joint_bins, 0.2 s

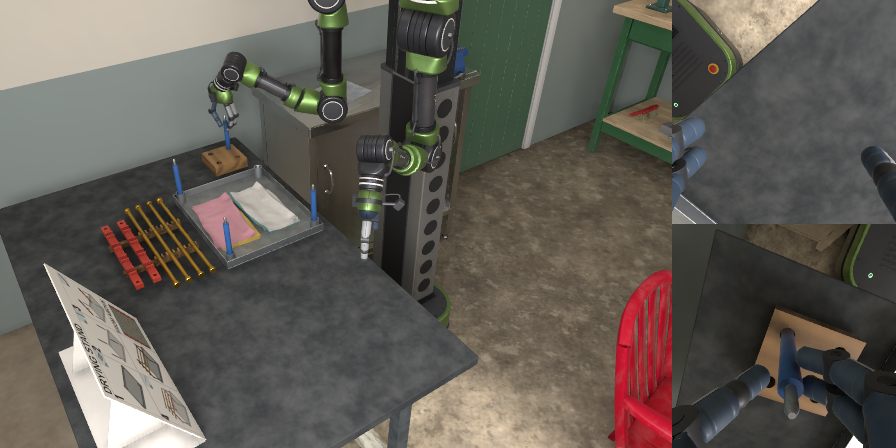R joints 34 -8 128 -20 -84 -153, 361 -452 932, 0 0 -100, -42 91 0, 20, tips 0 -19 145, 12 17 147, -12 18 147. L joints 24 -13 137 -13 -86 -163, 369 375 962, 1 0 -100, 71 70 0, 113, tips 0 66 146, 12 -64 146, -12 -64 147. Torso joints 654. Base. Camera 1122 1303 1918, -46 -65 -61, -82 58 0

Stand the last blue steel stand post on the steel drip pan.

128 128 128 128 128 128 21 128 130 128 128 125 128 128 126 128 128 128 128 128 128 128 228 128 128 128 128 128 128 128 128 128 128 128 128 128
